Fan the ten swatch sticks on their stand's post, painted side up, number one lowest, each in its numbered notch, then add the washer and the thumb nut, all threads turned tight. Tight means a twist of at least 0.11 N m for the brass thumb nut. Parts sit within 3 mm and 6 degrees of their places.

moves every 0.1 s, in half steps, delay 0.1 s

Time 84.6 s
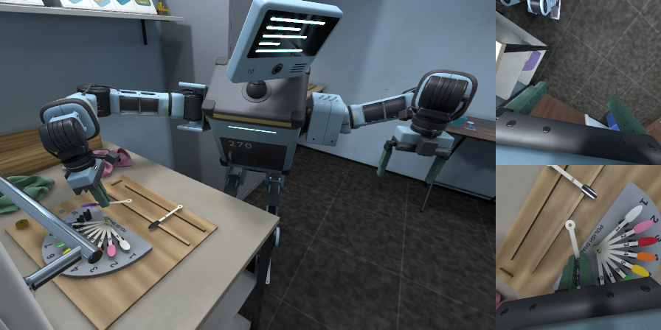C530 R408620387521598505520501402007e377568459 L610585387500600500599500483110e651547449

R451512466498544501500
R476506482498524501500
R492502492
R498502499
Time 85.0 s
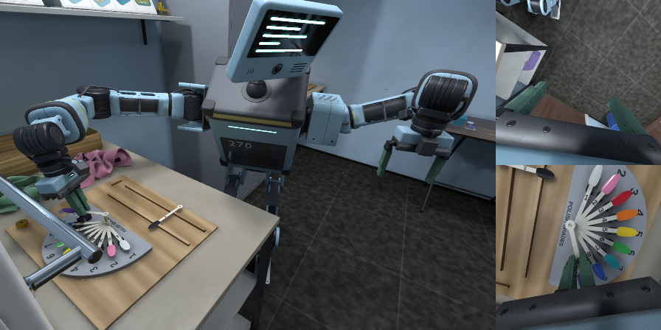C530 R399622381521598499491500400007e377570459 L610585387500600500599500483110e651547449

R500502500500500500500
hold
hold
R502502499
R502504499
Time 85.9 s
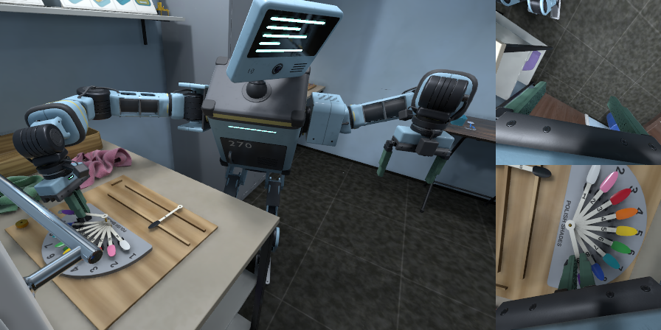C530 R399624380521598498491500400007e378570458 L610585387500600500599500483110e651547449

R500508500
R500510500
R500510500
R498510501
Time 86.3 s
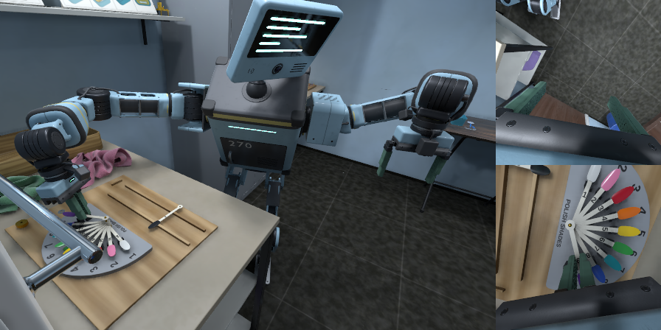C530 R399626380521598499491500400007e377571458 L610585387500600500599500483110e651547449

R498510501
R500510500
hold
R500502500
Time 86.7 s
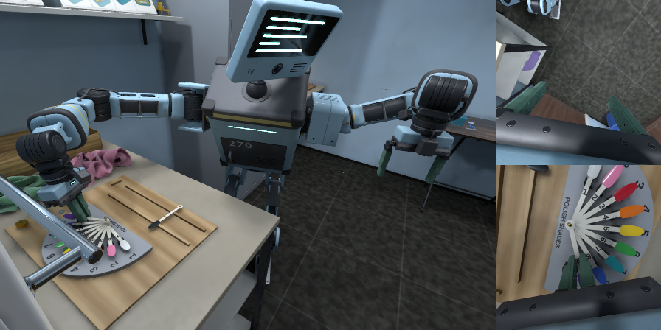C530 R399628380521598498491500400007e377572458 L610585387500600500599500483110e651547449

hold
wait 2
R500496500
R500494500
R500494500
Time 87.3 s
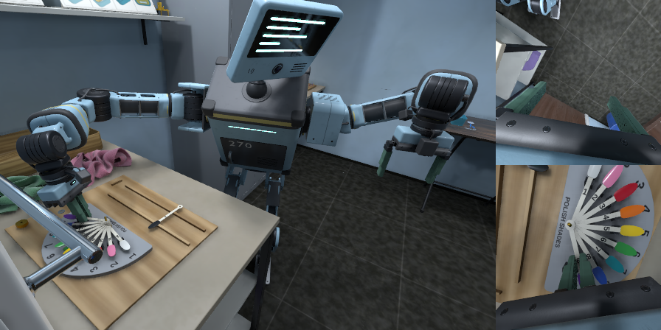C530 R399627380521598499491500400007e377572458 L610585387500600500599500483110e651547449

hold
R501502502
R501506502
R500506500
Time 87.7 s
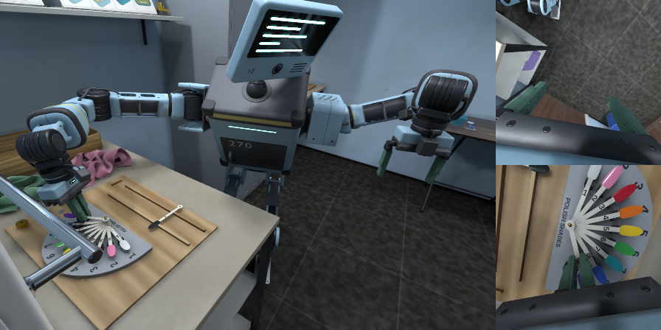C530 R399627381521598498491500400007e377571458 L610585387500600500599500483110e651547449

R500506500
hold
hold
R500504500501500502510
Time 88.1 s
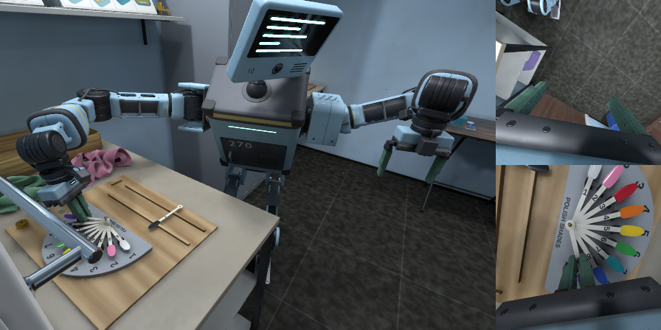C530 R399627381522598498491500400007e377572459 L610585387500600500599500483110e651547449

R500504500501500502506
hold
hold
hold
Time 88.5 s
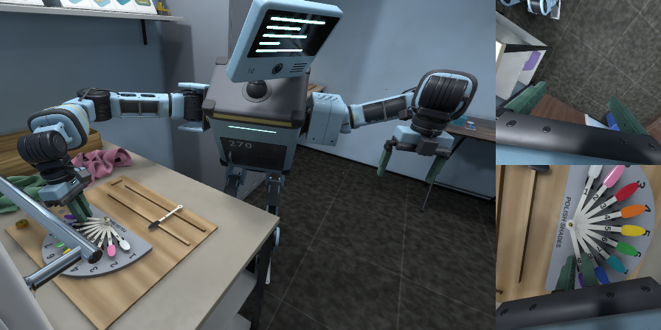C530 R399628381521598498491500400013e377572459 L610585387500600500599500483110e651547449

hold
R499502498500500500488
hold
hold
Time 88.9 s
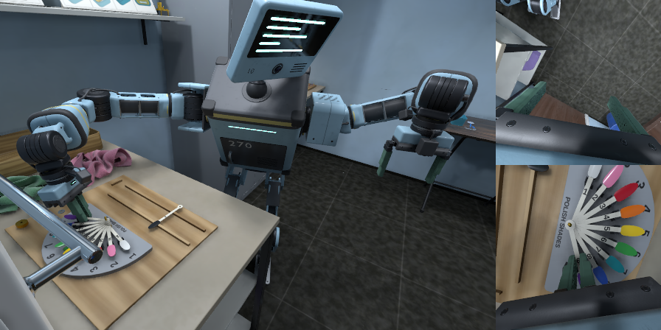C530 R399628381521598499491500400007e377572458 L610585387500600500599500483110e651547449

hold
R500500500
R500496500
R500494500
R499494498
R499500498
R502504499
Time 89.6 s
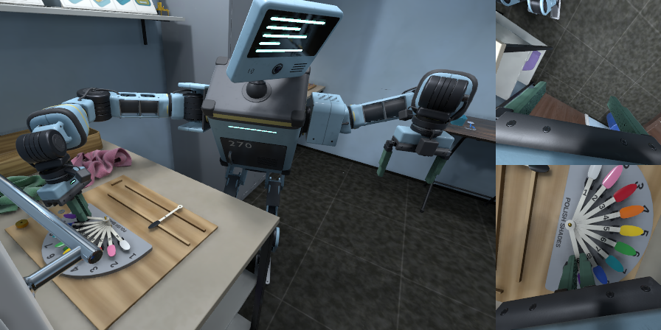C530 R399627380521598499491500400007e377572458 L610585387500600500599500483110e651547449

R500506500
R500506500
R500504500
R500504500
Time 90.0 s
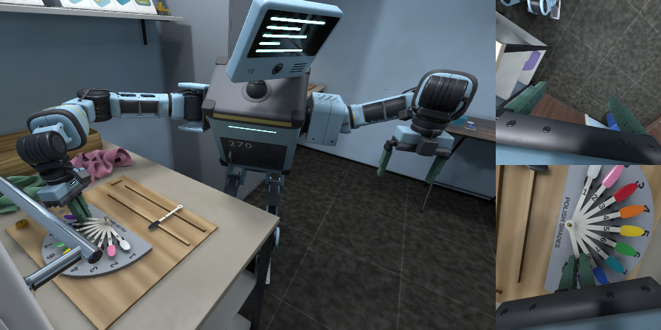C530 R399628380521598498491500400007e377572458 L610585387500600500599500483110e651547449

hold
hold
R500504500500500500510
R500504500500500500506
hold
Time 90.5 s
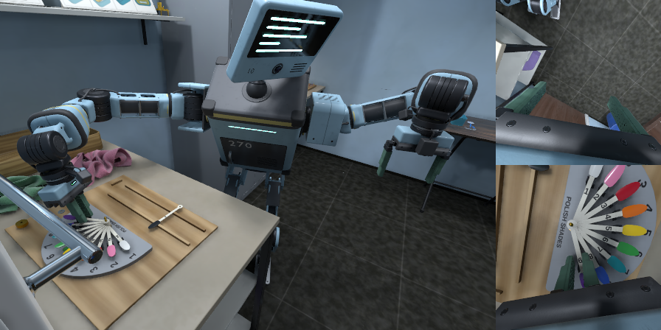C530 R399628381521598499491500400016e377572458 L610585387500600500599500483110e651547449

hold
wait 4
R499498498
R499492498
R499480498
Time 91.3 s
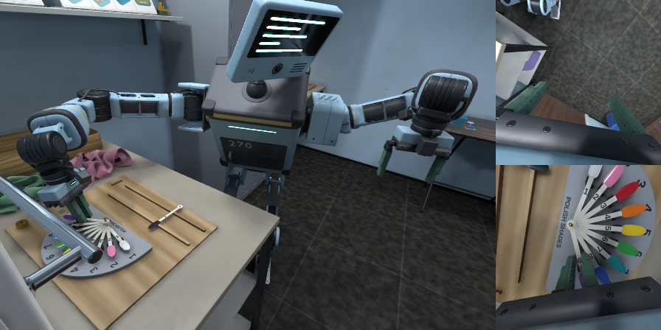C530 R399628380521598499491501400013e377572458 L610585387500600500599500483110e651547449

R504472501500498500500e502482499 Le501500502
R516472506500490500500
R532478510500480500509
R559488517500464500500
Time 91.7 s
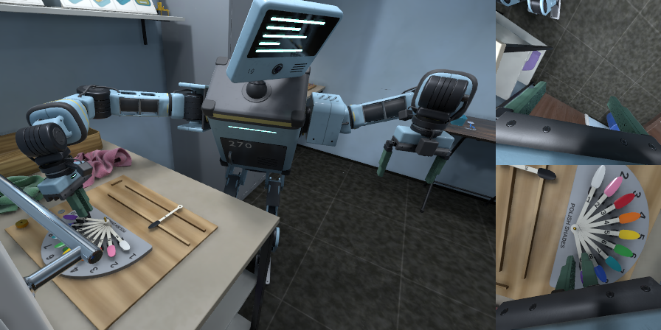C530 R401622381521598499496500400013e378569458 L610585387500600500599500483110e651547449

R583496522500446500500
R599500528500436500500
R608500530500432500500e520490467
R611502531502430499500
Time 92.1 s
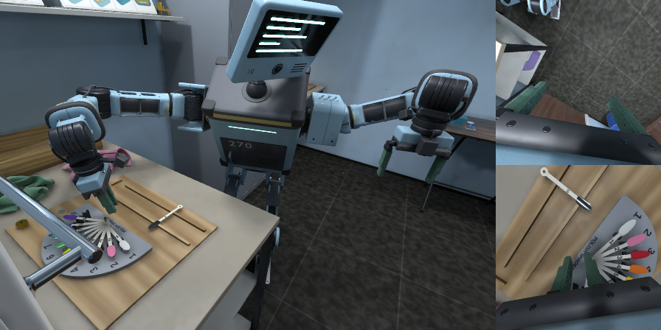C530 R420621386519598507536500407022e379569455 L610585387500600500599500483110e651547449

R609506532502430499500
R600518530500436500500
R586526525499446498500
R559532517501462498500e522502469
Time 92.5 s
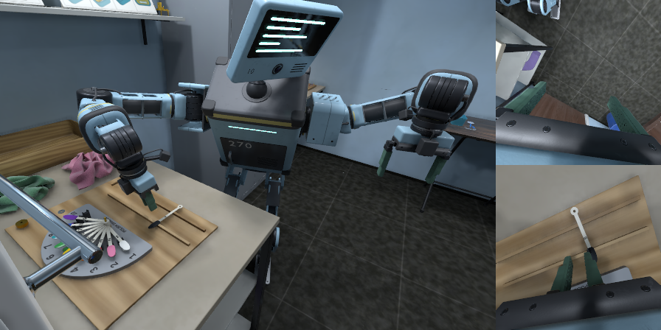C530 R443624393513598516576500435022e385568445 L610585387500600500599500483110e651547449

R532532510502478499500e514504482
R514524504500492500500
R504514501
hold
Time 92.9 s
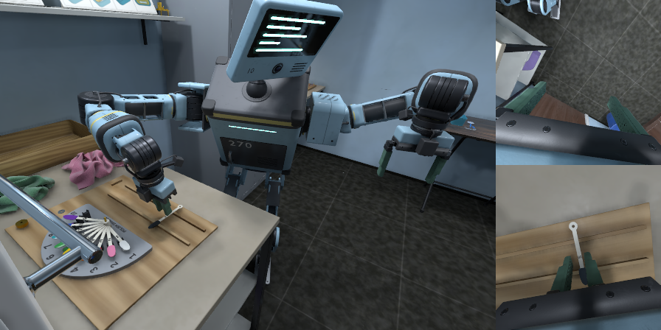C530 R449630395511598518585500447022e389569440 L610585387500600500599500483110e651546449

R500500500500500500500
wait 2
R499504498
R499510498
R499518498
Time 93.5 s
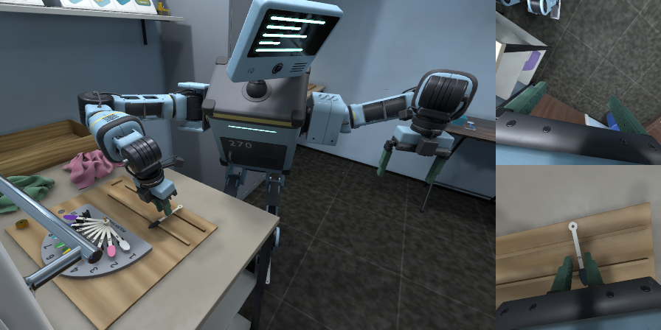C530 R449630395511598518585500447022e389570440 L610585387500600500599500483110e651546449

R499522498498502501495
R499520498
R500512500
R500506500
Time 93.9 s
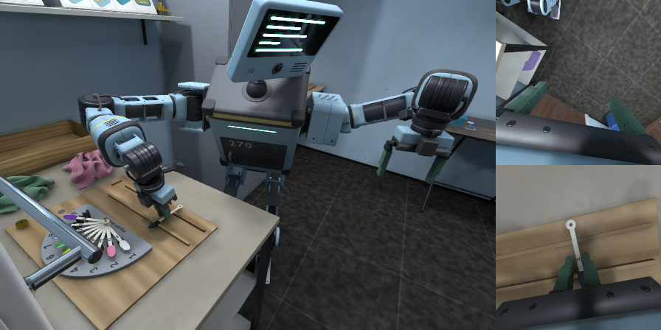C530 R449634394511598517584500446017e389572440 L610585387500600500599500483110e651546449

hold
hold
R500500500500500500483
hold
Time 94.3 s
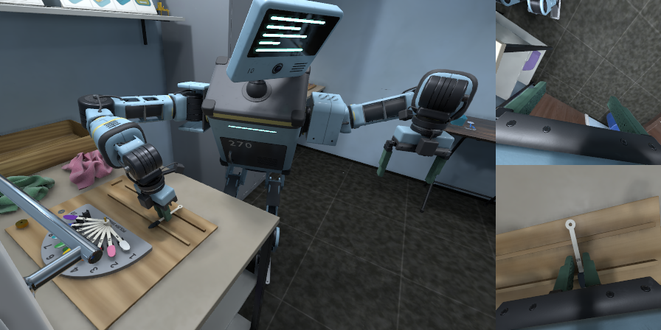C530 R449635394511598517584500446017e389572440 L610585387500600500599500483110e651546449

hold
hold
hold
hold
R500496500
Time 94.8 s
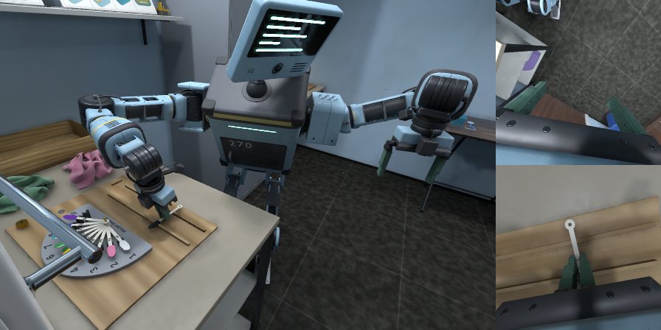C530 R449635394511598517584500446007e389572440 L610585387500600500599500483110e651546449

R500490500
R500474500
R496460499500502500500
R485450498500512500500
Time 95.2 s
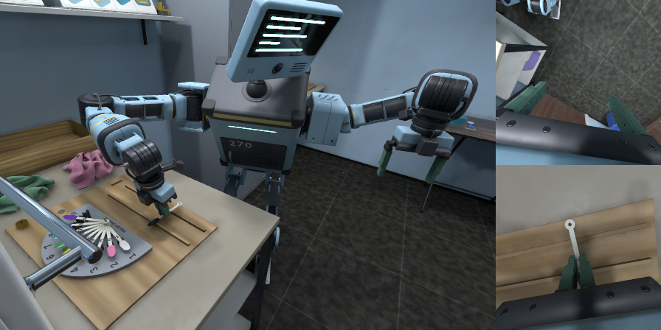C530 R449631394511598517584500446007e389571440 L610585387500600500599500483110e651546449

R469448494500528500500
R440458488502550499500e472482541 Le500502500
R414470483502570499500e464490556
R397486481500584500500e462500563
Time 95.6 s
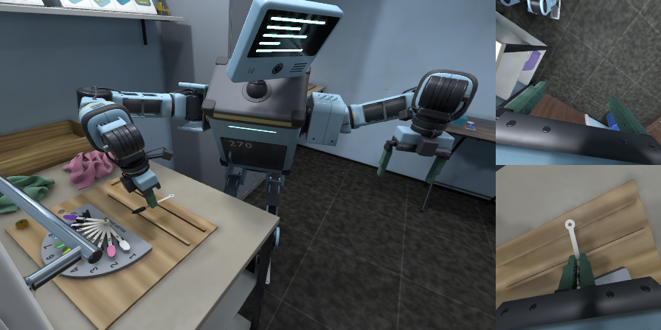C530 R439621392516598514566500425007e385567445 L610585387500600500599500483110e651547449

R390496479500592500500e464504564
R388502478500594500500
R390504479500592500500
R403508482501580502500
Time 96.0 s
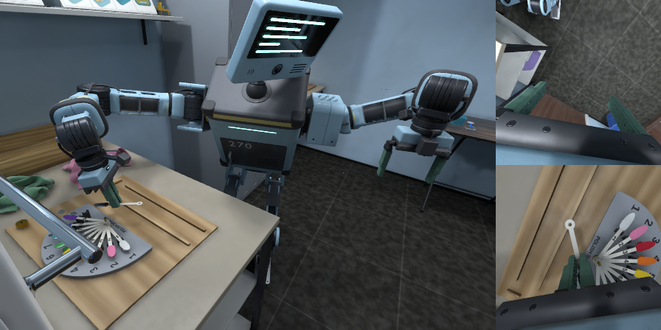C530 R415620388521598501503501400007e378568459 L610585387500600500599500483110e651547449

R421510485501566502500
R449510489501542502500
R474506495498522501500
hold
